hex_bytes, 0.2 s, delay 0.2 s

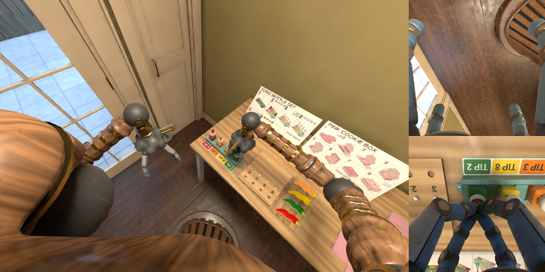R 205 793 423, 0 100 0, 3 0 100, 12, tips 0 -14 178, 15 0 178, 0 17 178, -16 0 178. L -229 665 342, 0 100 -1, 96 0 -29, 195, tips 0 110 179, 110 0 179, 0 -110 179, -110 0 179. Base. Camera 933, 0 83 56, 100 0 0

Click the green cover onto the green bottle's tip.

8017FF83C800800800FFF8008008008008008008008008008008008007FB8017FE800800800000800800800800800800800800800800800800800800800
